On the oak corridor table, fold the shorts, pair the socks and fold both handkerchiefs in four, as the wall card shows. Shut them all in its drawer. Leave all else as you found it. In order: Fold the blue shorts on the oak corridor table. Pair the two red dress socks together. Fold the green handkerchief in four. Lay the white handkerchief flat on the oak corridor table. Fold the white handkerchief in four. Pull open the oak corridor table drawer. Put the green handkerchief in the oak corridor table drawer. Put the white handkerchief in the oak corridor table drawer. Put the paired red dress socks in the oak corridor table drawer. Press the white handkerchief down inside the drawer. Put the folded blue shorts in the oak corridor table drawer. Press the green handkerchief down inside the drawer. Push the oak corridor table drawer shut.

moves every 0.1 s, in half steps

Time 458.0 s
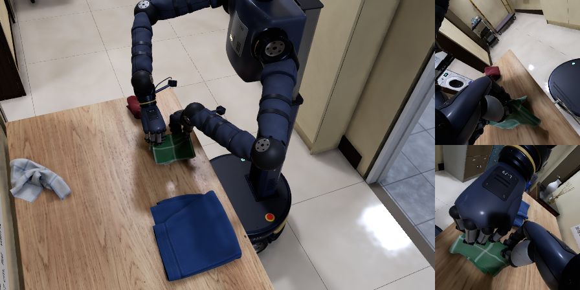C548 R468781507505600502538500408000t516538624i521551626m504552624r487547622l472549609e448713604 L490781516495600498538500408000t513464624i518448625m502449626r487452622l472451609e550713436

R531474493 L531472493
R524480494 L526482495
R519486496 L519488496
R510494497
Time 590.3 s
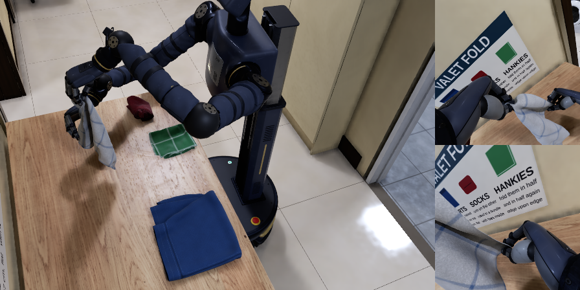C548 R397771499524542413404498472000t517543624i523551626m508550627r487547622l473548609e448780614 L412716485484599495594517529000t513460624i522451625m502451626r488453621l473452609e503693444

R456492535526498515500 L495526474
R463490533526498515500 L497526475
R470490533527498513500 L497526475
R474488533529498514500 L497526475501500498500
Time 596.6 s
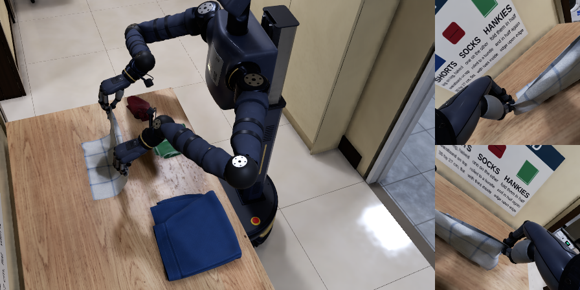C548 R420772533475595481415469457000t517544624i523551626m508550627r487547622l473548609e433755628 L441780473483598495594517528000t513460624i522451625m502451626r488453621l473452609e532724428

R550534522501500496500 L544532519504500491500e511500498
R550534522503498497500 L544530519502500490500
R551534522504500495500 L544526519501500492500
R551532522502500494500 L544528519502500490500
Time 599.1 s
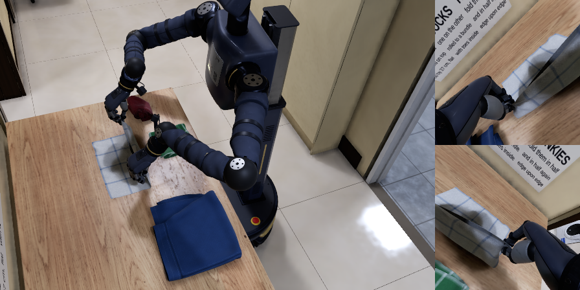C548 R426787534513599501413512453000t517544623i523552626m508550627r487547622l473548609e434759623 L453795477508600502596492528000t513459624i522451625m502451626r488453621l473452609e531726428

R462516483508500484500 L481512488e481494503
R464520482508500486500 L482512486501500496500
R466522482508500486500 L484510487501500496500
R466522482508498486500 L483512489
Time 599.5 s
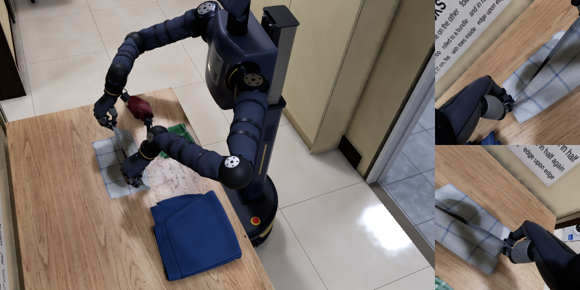C548 R419791531525597507415525454000t517544623i523552626m508550627r487547622l473548609e433758617 L449797474511599503595488528000t513459624i522451625m502451626r488453621l473452609e527726429

R467526485508498486500 L485514490501500498500
R469528486506500485500 L485516490501500496500
R469528486506500485500 L487518490
R473526487507500488500 L488518493501500498500
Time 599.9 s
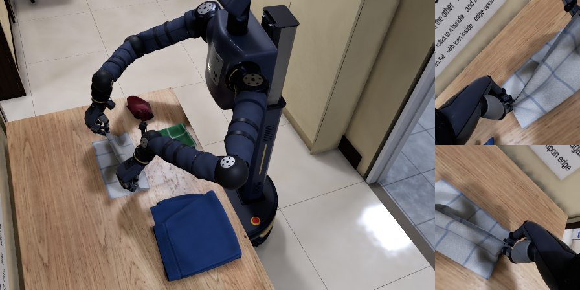C548 R413797528536592513419538455000t517544623i523552626m508550627r487547622l473548609e433757610 L445800472513599504595486528000t513459624i522451625m502451626r488453621l473452609e525727429

R478524489506500491500 L490516492499500497500
R484518492504500495500 L494512493
R489512496501500496500 L497508497501500498500
R494506498 L498504499
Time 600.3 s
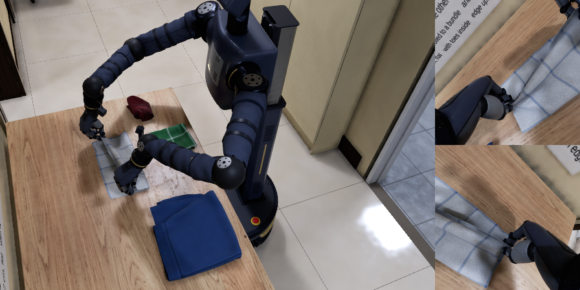C548 R409801526541590516421543456000t517544623i523552626m508550627r487547622l473548609e433757605 L444803471515599504595485528000t513459624i522451625m502451626r488453621l473452609e523728430

hold
hold
R499500502
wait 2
R499500502501500498500 L506488502497500507500t505473487i497516493m503507496r500497501l499497500
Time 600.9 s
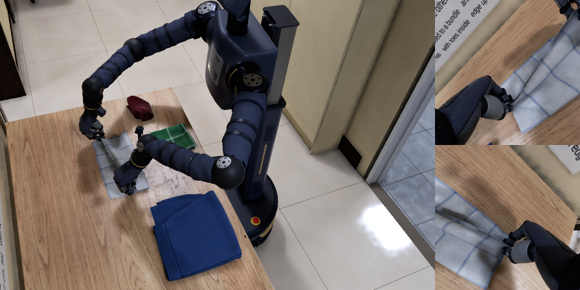C548 R409801526541590516421543456000t517544623i523552626m508550627r487547622l473548609e434757605 L444803471515599504595484528000t513459624i522451625m502451626r488453621l473452609e523728430

L509478504494500515500t503493496i499499499m502494499r499490501l497487502
R500500500 L514474503495500519500t502517500i500479501m502477500r498471502l498474501
R498502499 L514474501495500517500t503525501i500474501m501474500r499473500l500475500
R498504499501500498500 L512476503495500517500t502527501i499475498m501480499r501481499
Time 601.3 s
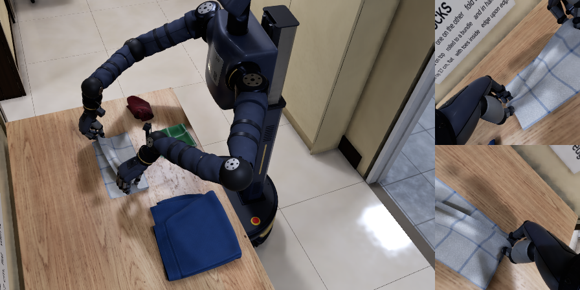C548 R408802526541590516422544456000t517544623i523552626m508550627r487547622l473548609e434757605 L446798471503600501596497528023t515472624i522435627m504431626r486429623l470428611e529728428

L509478506495500517500t500514500m500490499r502492498l502491499
R498502499 L509480504496500516500t500504500i500495499l501495499
R498502499501500498500 L508478501495500513500l501497499
L509476499496502511500r500499500
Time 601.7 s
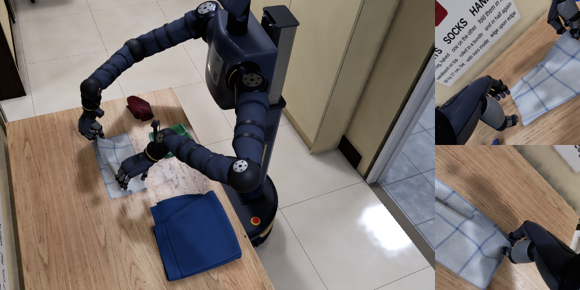C548 R408802526543589516422545457000t517544623i523552626m508550627r487547622l473548609e434757604 L447794472491600497595509528049t515485624i521421625m504421625r488421621l472419609e534728428

R501502498 L507476498496504509500
R499504497 L505474498500506506500
R498504499503500499500 L506472496501508503500
L506474496500508500500
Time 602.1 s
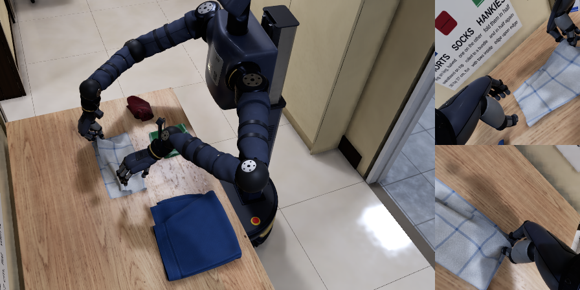C548 R408803525543589517422546457000t517544623i523552626m508550627r487547622l473548609e434757603 L448788471486599497596514524048t515485624i521421625m504421625r488421622l472419609e540727427

R500502500501500498500 L505480498500506500500
L503488499
hold
hold
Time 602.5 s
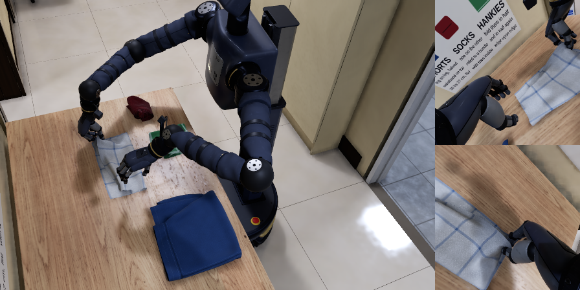C548 R408803525544588517423547457000t517544623i523552626m508550627r487547622l473548609e434757603 L449785471486599497597514522048t515485624i521421625m504421625r488421622l472419609e542726427

hold
R502484501500500504500 L501494492508498501500t500497500i500501500r500503500l500503500
R506468502498500510500 L500488485516496502500t500490499i500505500m500502500
R508452501496500516500 L501480477525494503500t500497500i500501500m500500501
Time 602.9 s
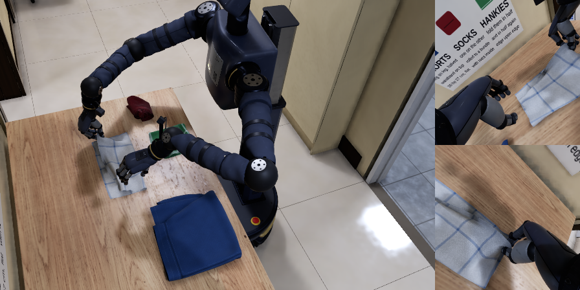C548 R408799526540590517421543457000t517544623i523552626m508550627r487547622l473548609e433756604 L449784469485599505596513524041t515479624i521424625m504422625r488423622l472422609e545725427

R509444499495500517500e488478515 L501476475530492505500t500491499i500505500m500503500
R507436498497500518500 L497476475532492506500t500503500i500501500
R505432498498500516500 L494476478532492506500
R503430493500500517500 L490476481528492506500i500499500
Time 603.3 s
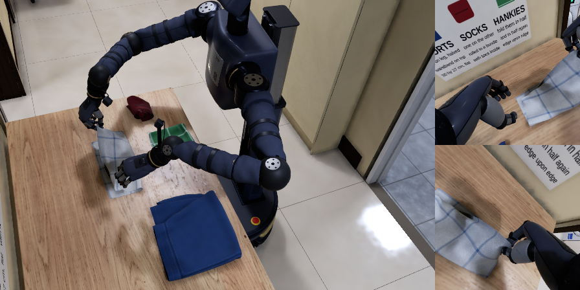C548 R409785525527595514416531456000t517544623i523552626m508550627r487547622l473548609e431751607 L448778464480595526594510533040t515480624i521426625m504424625r488424622l472422609e553724428

R501428492502500516500 L489476485526492506500i500499500
R501424487502498516500e488448482 L488478487525492508500
R498422484502498516500e485430483 L486478486525492508500
R494420483504498517500e489430479 L486478486525492508500
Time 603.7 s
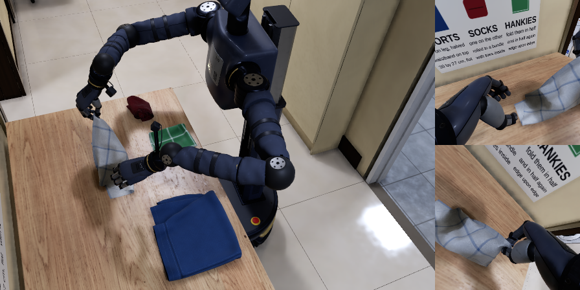C548 R408769522515598516413521456000t517544623i523552626m508550627r487547622l473548609e428740604 L445773462474587542591508540042t515481624i521425625m504425625r488424622l472422609e556724428

R492418482504498517500e493426480 L485476488525492508500
R493418480504500517500e497422481 L485478488523492507500
R493418480502500516500e501430477 L485480490523492507500
R492420482502498516500e505442476 L485480490525492508500
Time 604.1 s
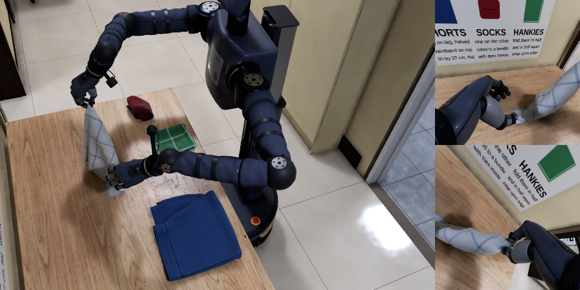C548 R406752518503598519411511455000t517544623i523552626m508550627r487547622l473548609e427725599 L441768460467577555588505547042t515481624i521425625m504425625r488424622l472422609e557724428

R491420484503498514500e508436475 L484482492524494509500
R491422484504498512500e511428483 L484484496522494511500
R491422484504498512500e514432480 L484484498522494511500
R489422483502498511500 L482484502522494511500
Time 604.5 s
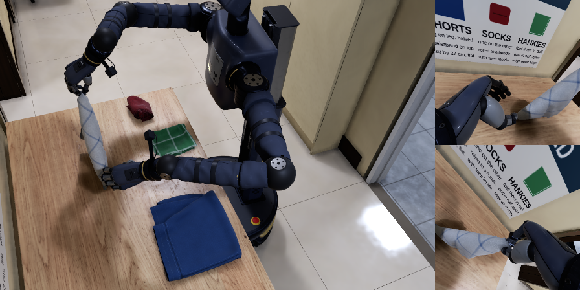C548 R404735515493597522411504454000t517544623i523552626m508550627r487547622l473548609e430710594 L437764460459564565586503551042t515481624i521425625m504425625r488424622l472422609e557724428

R488422482502498511500 L479484505522494511500
R485424483504498512500 L477486508522494511500
R485424483504498512500 L479486509522494511500
R489430485503498510500e525452475 L481488510520496510500
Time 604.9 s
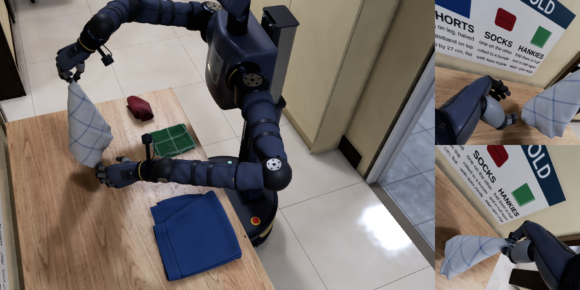C548 R400719511485596524412498453000t517544623i523552626m508550627r487547622l473548609e434701588 L432761461452550572583501555042t515481624i521425625m504425625r488424622l472422609e554725428

R490440487502498507500e526446482 L483490511516496508500
R491456490502500507500e524454488 L487494510512496507500
R494470493e518468492 L491496507509498506500
R497484497500500504500
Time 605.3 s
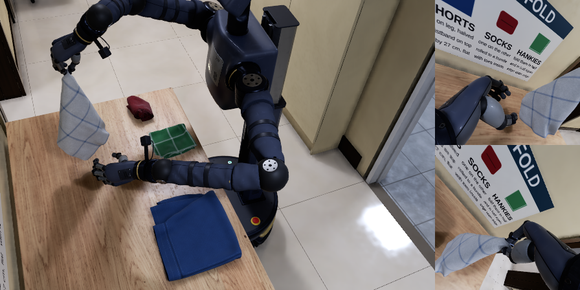C548 R399710509482595525412495453000t517544623i523552626m508550627r487547622l473548609e439691584 L430759463448541575582500557042t515481624i521425625m504425625r488424622l472422609e552726428

hold
hold
hold
hold
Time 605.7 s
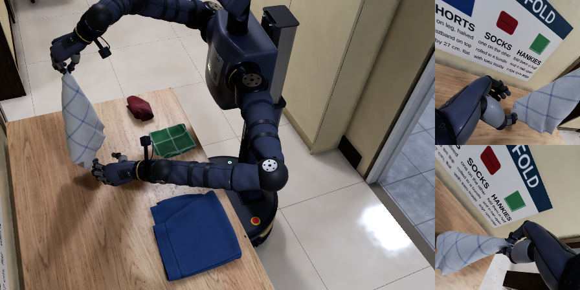C548 R399710509481595525412495453000t517544623i523552626m508550627r487547622l473548609e439691584 L430759463448541575582500557042t515481624i521425625m504425625r488424622l472422609e552726428

hold
hold
hold
hold
